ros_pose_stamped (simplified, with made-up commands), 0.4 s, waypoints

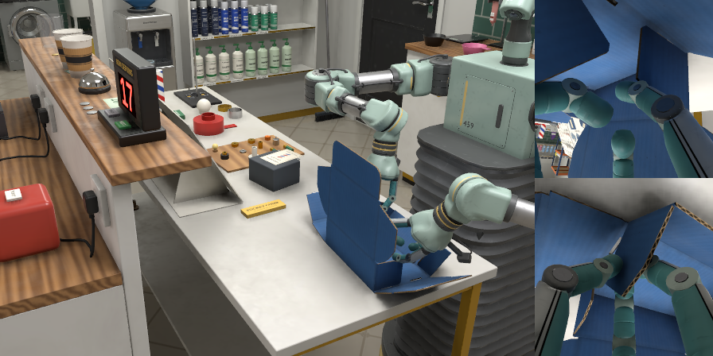R 416 -29 847, 18 12 -98, 7 99 13, 2, tips 0 -10 147, 6 5 147, -8 5 146. L 505 170 850, 24 -55 -80, 49 78 -39, 9, tips 0 0 147, 16 -9 108, -16 -10 108. Base. Camera 1259 971 1531, -43 -80 -42, -88 47 0
right_pose: {position: {x: 0.4161, y: -0.0288, z: 0.8469}, orientation: {x: 0.043, y: 0.993, z: 0.063, w: 0.090}}
right_gripper: {position: 0.0022}
right_thumb: {thumb_x: 0.0000, thumb_y: -0.0098, thumb_z: 0.1469}
right_index: {index_x: 0.0063, index_y: 0.0054, index_z: 0.1466}
right_middle: {middle_x: -0.0078, middle_y: 0.0049, middle_z: 0.1460}
left_pose: {position: {x: 0.5047, y: 0.1704, z: 0.8501}, orientation: {x: 0.211, y: 0.925, z: -0.255, w: 0.186}}
left_gripper: {position: 0.0091}
left_thumb: {thumb_x: 0.0000, thumb_y: 0.0002, thumb_z: 0.1471}
left_index: {index_x: 0.0162, index_y: -0.0090, index_z: 0.1084}
left_middle: {middle_x: -0.0161, middle_y: -0.0098, middle_z: 0.1084}
base: {forward: 0.0000, left: 0.0000, turn_left: 0.000}

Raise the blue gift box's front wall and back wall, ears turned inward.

right_pose: {position: {x: 0.4435, y: -0.0308, z: 0.8330}, orientation: {x: 0.048, y: 0.996, z: 0.068, w: 0.010}}
right_gripper: {position: 0.0153}
right_thumb: {thumb_x: 0.0000, thumb_y: 0.0112, thumb_z: 0.1349}
right_index: {index_x: -0.0151, index_y: -0.0097, index_z: 0.1295}
right_middle: {middle_x: 0.0152, middle_y: -0.0091, middle_z: 0.1290}
left_pose: {position: {x: 0.5058, y: 0.1705, z: 0.8475}, orientation: {x: 0.210, y: 0.926, z: -0.256, w: 0.184}}
left_gripper: {position: 0.0107}
left_thumb: {thumb_x: 0.0000, thumb_y: 0.0022, thumb_z: 0.1471}
left_index: {index_x: 0.0157, index_y: -0.0094, index_z: 0.1080}
left_middle: {middle_x: -0.0161, middle_y: -0.0099, middle_z: 0.1085}
base: {forward: -0.0001, left: 0.0001, turn_left: 0.000}
